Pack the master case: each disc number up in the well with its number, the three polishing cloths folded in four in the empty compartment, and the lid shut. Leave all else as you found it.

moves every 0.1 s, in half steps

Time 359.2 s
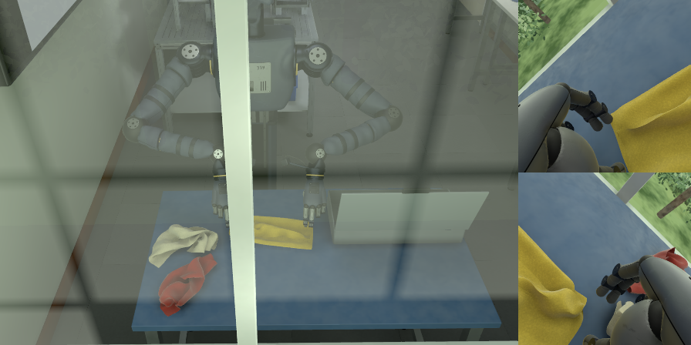C537 R471799581500600500510500401045t515517624i524577626m506577625r490540566l479539559e392741630 L539799580499600500509500600046t515483624i524423625m506423625r490460566l479461559e612741643

R489462514 L506464513
R493468511 L503470511
R494478508 L503478510
L502488506
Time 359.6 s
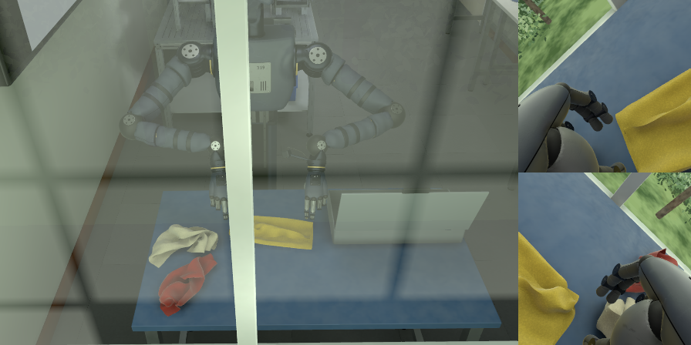C537 R470793584500600500510500401045t515517624i524577626m506577625r490540566l479539559e389738631 L540793582500600500509500600046t515483624i524423625m506423625r490460566l479461559e614739644

R498496501
hold
hold
R506508498 L496508495500504500500t500497500i500503500m500503500
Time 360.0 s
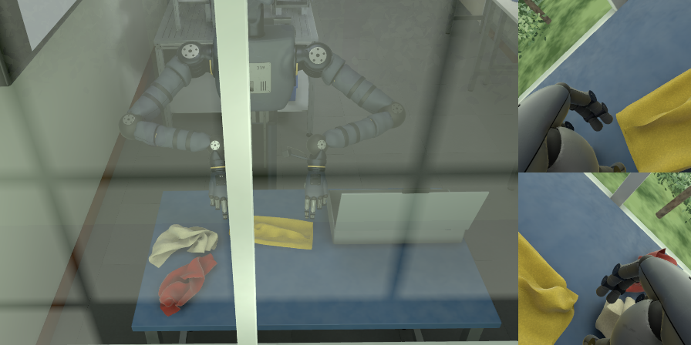C537 R470793583500600500510500401045t515517624i524577626m506577625r490540566l479539559e389738631 L540793582500600500510500600046t515483624i524423625m506423625r490460566l479461559e614738644

R510516493 L493518490500506500500t501494500
R517526488500498500500 L488528483500508500500t500498500m500502500
R521532485 L485536477500512500500t501493499i500503499m500503499r500500499l500500499e483510486
R523534485500498500500 L482540476500512500500t500501500i500501500m500500501r499500500l501500500e483510484
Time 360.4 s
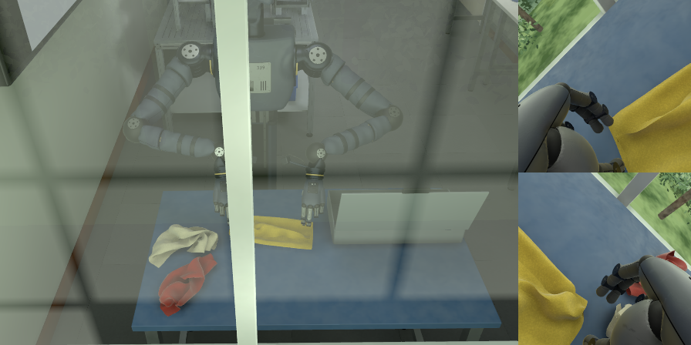C537 R474799581500600500511500401045t515517624i524577626m506577625r490540566l479539559e392740630 L537800578500600500517500599036t515478624i523427625m506427625r490460566l479461559e612740642

R520534484 L483538478500512500500m500499500r500500501
R517534488 L486536481500510500500i500499501r500500501l500500501
R516532491500498500500e519510492 L489534484498508501500
R508528493 L491530490
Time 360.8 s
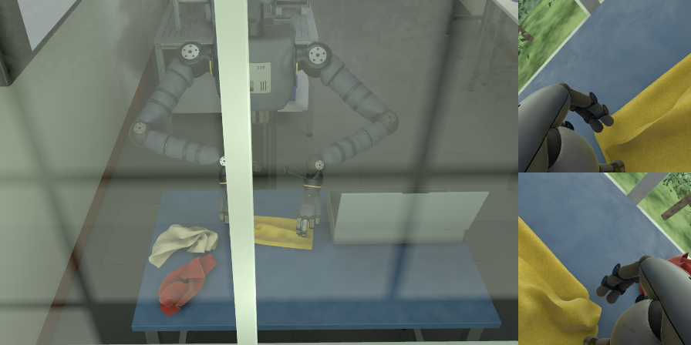C537 R477806578500600500513500401045t515517624i524577626m506577625r490540566l479539559e397744628 L534808574500600500524500597040t515480624i524426626m506425625r490460566l478461560e608743639

R505526496 L494526495500502500500
R502524501 L498522499
R501522502 L500518500
R500518500 L500516500
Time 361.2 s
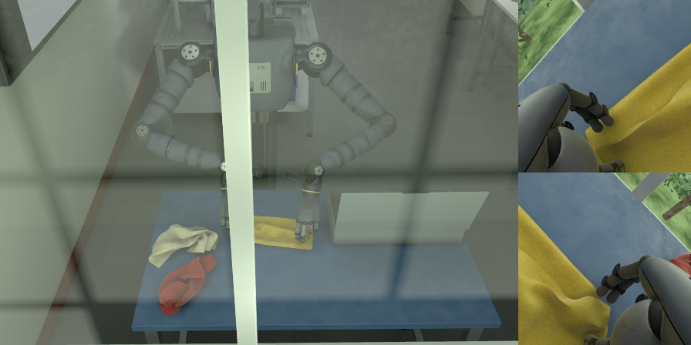C537 R478811578500600500513500401045t515517624i524577626m506577625r490540566l479539559e399746629 L533812573500600500524500597040t515480624i524426626m506425625r490460566l478461560e607746639

R500514500 L500512500
R500508500 L500510500
R500506500 L500506500
hold
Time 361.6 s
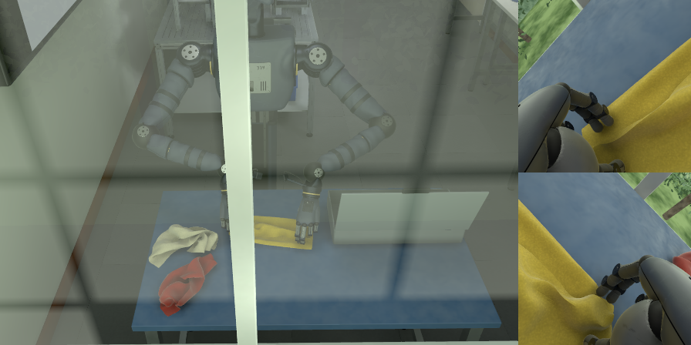C537 R478813578500600500513500401045t515517624i524577626m506577625r490540566l479539559e399747629 L533814573500600500524500597040t515480624i524426626m506425625r490460566l478461560e606747639

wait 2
Rt500505500i500494500m500495500 Lt500495500i500506499m500505500
hold
Rt500505500i500494500m500495500 Li500505500
Rt500504500i500494500m500495500 Lt500497500i500504500m500505500
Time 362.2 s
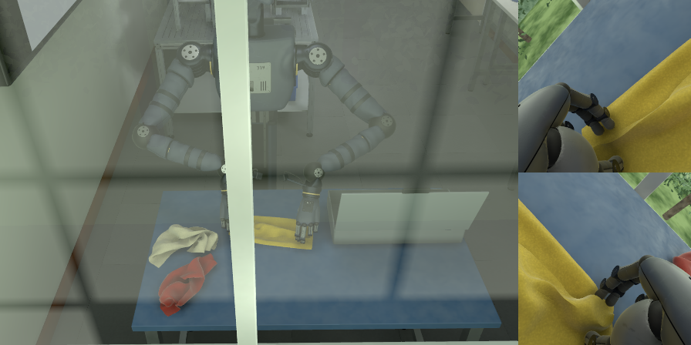C537 R478813578500600500513500401037t515521624i524572626m506573625r490540566l479539559e399747629 L533814573500600500524500597031t515476624i524431625m506429625r490460566l478461560e606747639

Rt500503500i500494500m500495500 Lt500497500i500504500
Rt500503500i500493499m500495500 Lt500497500i500505500m500505500
Rt500503500i500493499m500495500 Lt500497500i500504500m500505500
Rt500504500i500494500m500495500 Lt500497500i500504500m500505500
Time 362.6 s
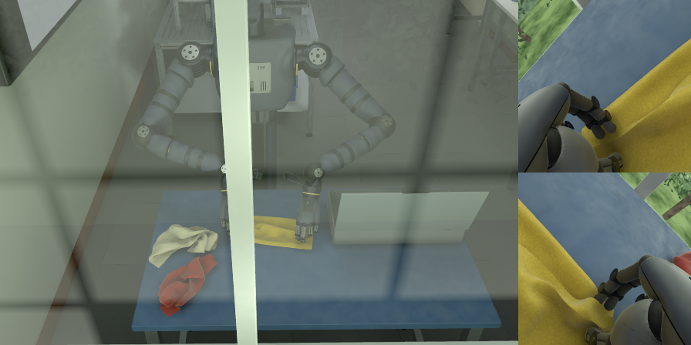C537 R478813578500600500513500401025t515525624i524563625m506566625r490540566l479539559e399747629 L533814573500600500524500597022t515473624i524437625m506436625r490460566l478461560e606747639

Rt500504500m500495500 Lt500496500i500504500m500505500
Rt500504500i500496500m500495500 Lt500496500i500504500m500505500
Rt500504500i500494500m500495500 Lt500496500i500504500m500505500
Rt500504500m500495500 Lt500496500i500505500m500505500
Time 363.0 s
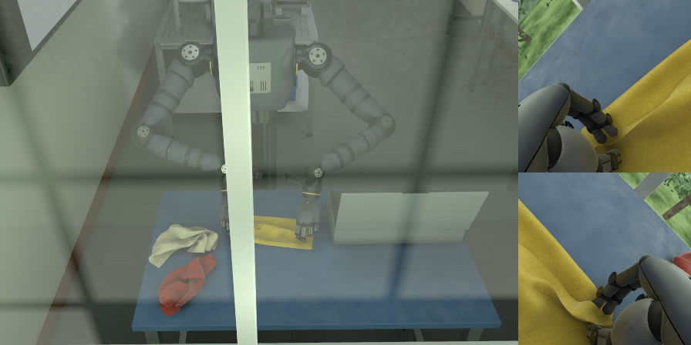C537 R478813578500600500513500401015t515529624i524558626m506560625r490540566l479539559e399747629 L533814573500600500524500597012t515468624i524441625m506442625r490460566l478461560e606747639

Rt500504500i500494500m500495500 Lt500496500i500505500m500505500
Rt500504500i500494500m500494500 Lt500496500i500505500m500505500
Rt499505500i500494499m500494499 Lt499496500i500505500m500505500
Rt499506500i500494498m500493499 Lt499496500i500505500m500505500
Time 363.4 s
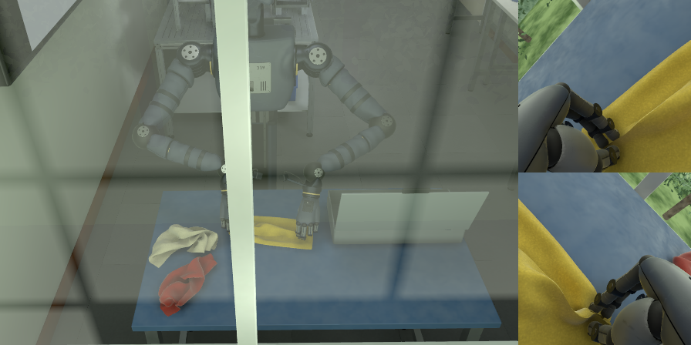C537 R478813578500600500513500401007t516532625i524551626m507556626r490540566l479539559e399747629 L533814573500600500524500597001t515464624i524447626m506448625r490460566l478461560e606747639

Rt499507500m500492499 Lt500496500i500505499m500505500
Rt500502499 Lt500495500i500505499m500504500
Rt501509498i499498500m499497498 Lt500493500m500504499
Rt502520493i497493498m498492495r500500498l500500498 Lt500492498i499503499m499505497r500500499
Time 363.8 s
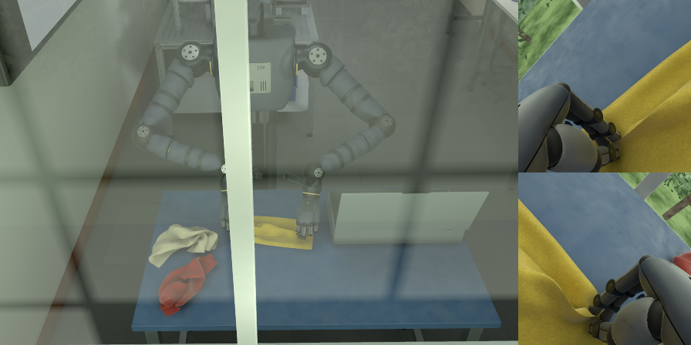C537 R478813578500600500513500401000t515534625i524549625m507549626r490540566l479539559e399747629 L533814573500600500524500597000t515463626i525450625m507450627r490460566l478461560e606747639

Rt503530488i495488495m498488492r500500497 Lt502480493i496509497m498511494r500500497l501499498
Rt504532486i495486494m499486492l501500497 Lt503470487i495514494m498516491
Rr500500497 Lt503468485i495516493m498517490r500500497l501500497
Ri498486493r500500497l501501498 Lr500500497l501500497
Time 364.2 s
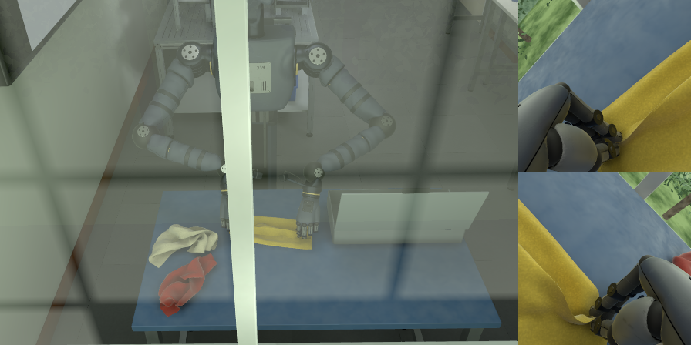C537 R478813578500600500513500401000t514537625i522548625m506549625r490540563l479539557e399747629 L533814573500600500524500597000t516461625i526452625m505453626r490460564l479460558e606747639

Rl500500498 Lr500500497
Rr500500497l500500498 Lr500500497l500500498
Rl500500498 Lr500500497l500500498
Ri497485493r500501497l500501498 Li497516493l500500498
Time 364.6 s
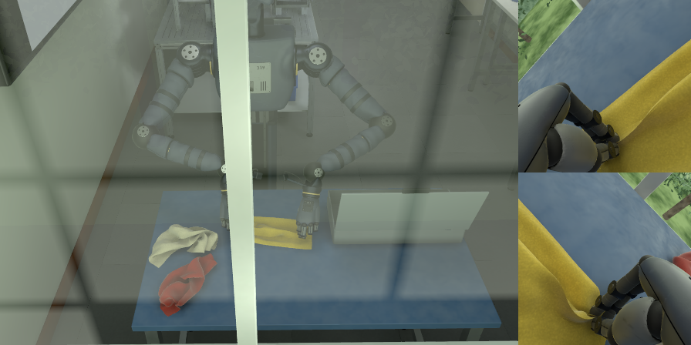C537 R478813578500600500513500401000t514538624i522549625m505549625r490540559l479540554e399747629 L533814573500600500524500597000t516460625i522451625m507453625r490460560l479461555e606747639

R500498500l500501498 L500498500r500499497l500499498
R499494498l500501498 L500494500l500499498
R499488496i495486494r499501499 L499488498500498500500
R500482494l500501499 L501482498500496500500r500499499l500499499
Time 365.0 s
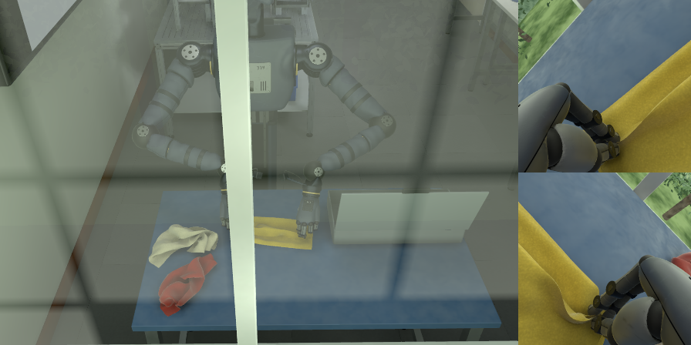C537 R478812578500600500513500401000t515539624i525548625m505549625r490541557l478541552e399746629 L533813573500600500524500597000t516460625i523451625m507453625r490459557l479460552e606746639

R500478492t504529487r500501499 L499478498500496500500l500499499
R500478492r500501499 L499474498500496500500r499499499
R498478492 L499474498500494500500r499499499
R498476492r500501499e497482490 L501474496500494500500r499498499
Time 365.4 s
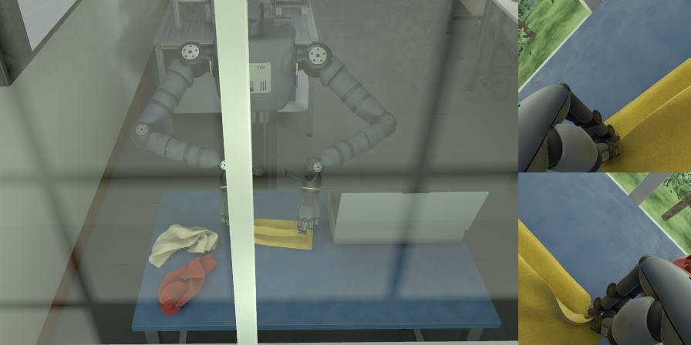C537 R478807576500600500513500401000t515538624i524548625m505548625r490542556l478542551e399744628 L533808573500600500520500598000t516460625i523451625m507453625r490458556l478459551e607745639

R500474492 L499472496500494500500
R499474490 L499472498500494500500
R500478492 L499476498500494500500
R500482494 L499482498500496500500
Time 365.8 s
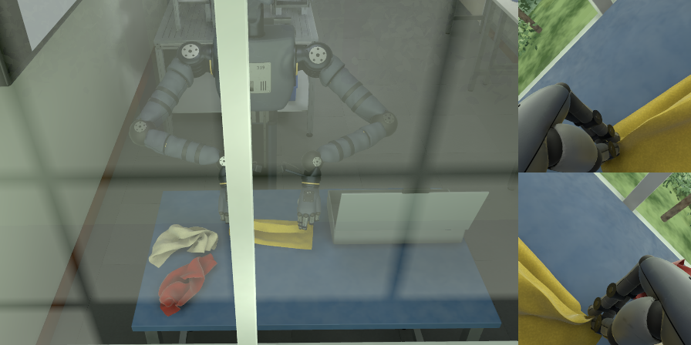C537 R477802574500600500513500401000t515538624i524548625m505548625r490543556l478542551e398741626 L533802572500600500516500599000t516460625i523451625m507453625r490457556l478458551e607744638

R499490496 L499488498500498500500
hold
hold
hold
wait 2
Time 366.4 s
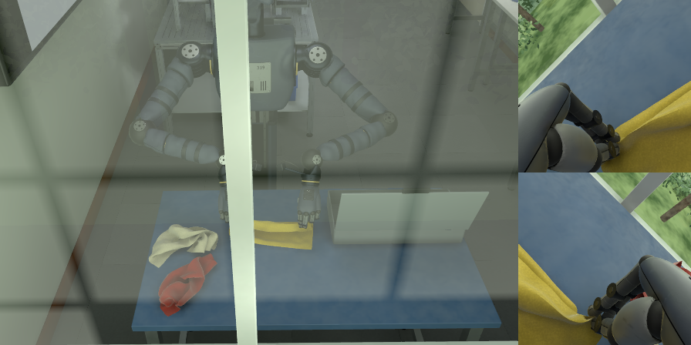C537 R477801573500600500513500401000t515538624i524548625m505548625r490543556l478542551e398741626 L533801572500600500515500599000t516460625i523451625m507453625r490457556l478458551e607743637

R499492498 L500492500
R499484496 L499484498500498500500e502488493
R498474494 L501474496
R496466493500502500500 L501466496500496500500
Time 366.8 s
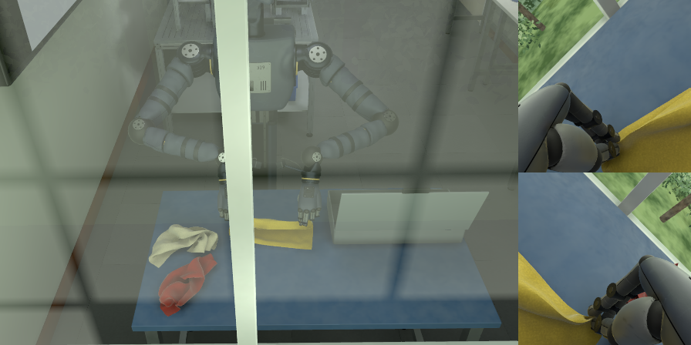C537 R477798573500600500513500401000t515538624i524548625m505548625r490543556l478542551e398739625 L533798571500600500514500599000t516460625i523451625m507453625r490457556l478458551e607742636

R495454489 L500456494
R494448487500502500500 L500448494500496500500
R494446487 L500444492500496500500
R493444485500502500500e496466487 L499444490
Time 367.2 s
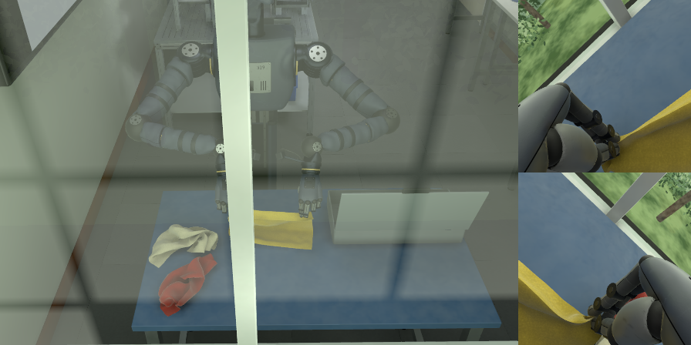C537 R476786570500600500511500401000t515538624i524548625m505548625r490543556l478542551e397735624 L534786570500600500511500599000t517460625i523451625m507453625r490457556l478458551e608738634

R495442483 L498444486500498500500
R495442483 L499442484
R497442482 L501442483m498513492
R498440480 L501440481
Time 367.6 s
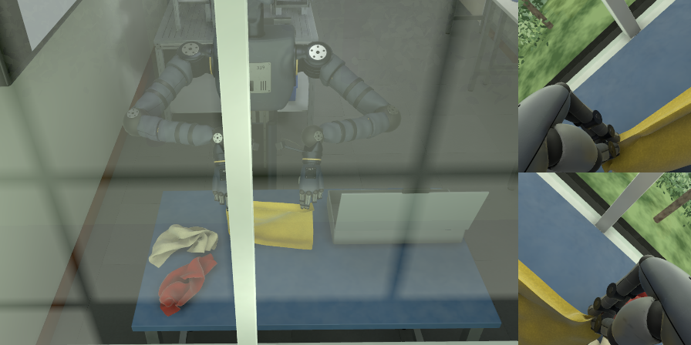C537 R475773566500600500510500401000t515538624i524548625m505548625r490543556l478542551e396728621 L534773566500600500510500600000t516461625i523451625m506453625r490457556l478458551e607734631

R497440478 L499440482e494472479
R498442480 L499440482e494470479
R498440480 L501440481
R498440480 L501440481
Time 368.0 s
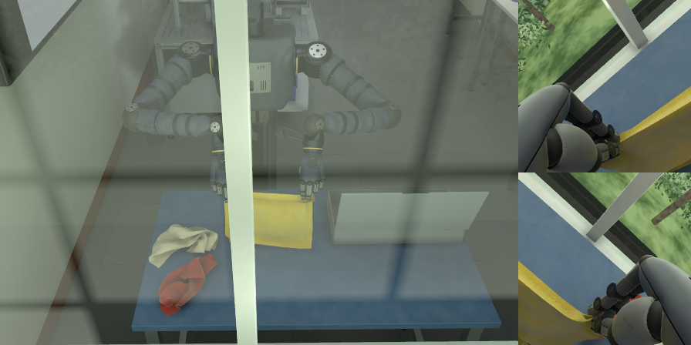C537 R474760561500600500510500401000t515538624i524548625m505548625r490543556l478542551e397722619 L533760562500600500510500600000t516461625i523451625m506454625r490457556l478458551e606729627

R498440480 L501440481
R496442480e503466491 L501442481
R497448482e505464490 L501448483
R498458486e508474491 L500456487
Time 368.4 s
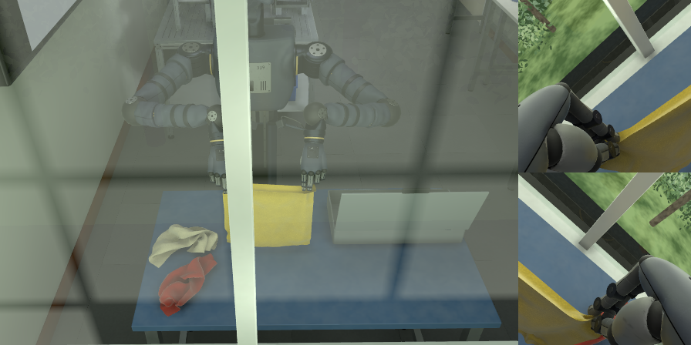C537 R474749557500600500511500401000t515538624i524548625m505548625r490543556l478542551e398715616 L534748558500600500510500599000t516461625i523451625m506454625r490457556l478458551e604724623

R499468490m499487492 L501468489
R498476494 L500478494
R499488496 L499488496
hold
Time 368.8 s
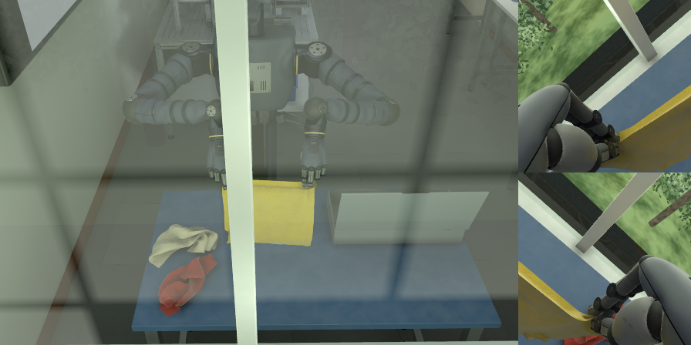C537 R474745556500600500510500401000t515538624i524548625m507548625r490543556l478542551e399712616 L533744557500600500510500599000t516461625i523451625m506454625r490457556l478458551e602722621

hold
hold
hold
hold
